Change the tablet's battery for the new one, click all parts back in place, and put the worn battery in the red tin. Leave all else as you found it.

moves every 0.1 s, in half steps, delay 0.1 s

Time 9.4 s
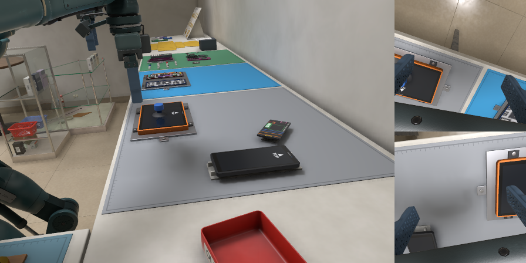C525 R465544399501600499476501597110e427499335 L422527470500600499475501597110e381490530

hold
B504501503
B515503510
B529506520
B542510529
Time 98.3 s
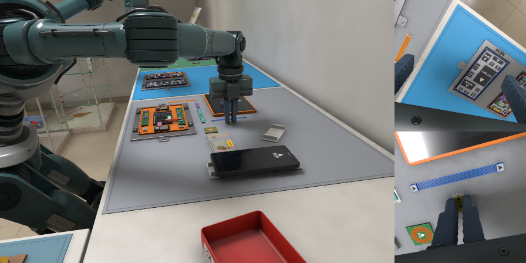C525 R522579433500600500599500511008e482512371 L449527515500600499454501589110e395489564

R458452520
R435468532
R416490543e502484510
R409498549e506486520
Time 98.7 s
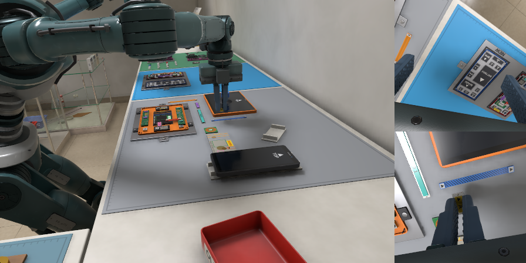C525 R516571437500600501599499511008e482509370 L449527515500600499454501589110e395489564

R408500548499498502500e509496528
R409502546
R408502546
R410500547
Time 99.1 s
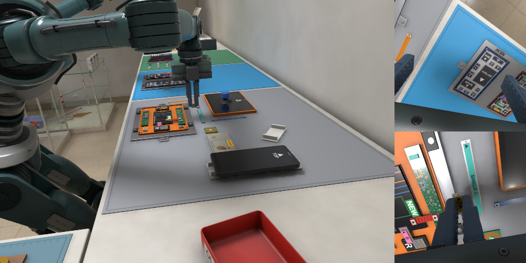C525 R493570449500600500599500511008e483507375 L449527515500600499454501589110e395489564

R410502547
R423508539
R439516532
R466524517
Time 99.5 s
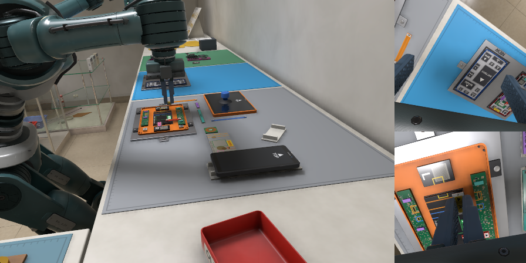C525 R475571459500600500599500511008e486507385 L449527515500600499454501589110e395489564

R489526506
R499520502500500500500
R500514500
R500512500
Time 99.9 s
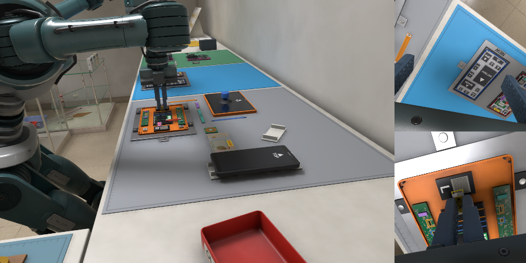C525 R470576462500600500599500511008e487510389 L449527515500600499454501589110e395489564

R500512500
hold
hold
R500504500
R500498500
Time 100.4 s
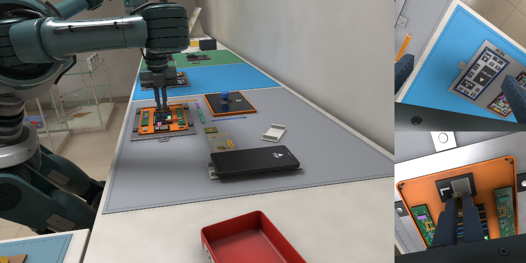C525 R470577462500600501599500511008e487510389 L449527515500600499454501589110e395489564

hold
hold
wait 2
R500498500500500500515
hold
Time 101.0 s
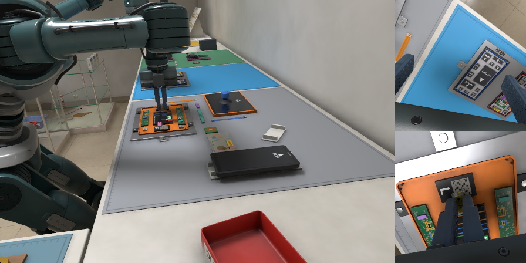C525 R470577462500600500599500511008e487510389 L449527515500600499454501589110e395489564

hold
hold
hold
hold
R503490499
